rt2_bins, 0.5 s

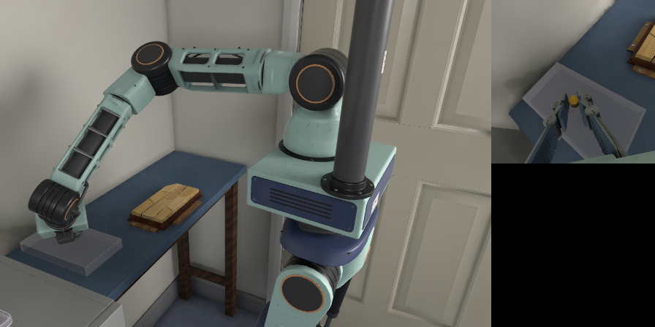R 555 249 54, 57 -41 -71, -58 -82 1, 19. Base. Camera -212 723 625, 44 -79 -42, -87 -50 2

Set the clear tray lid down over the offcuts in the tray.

0 126 122 139 128 128 136 239 128 128 128
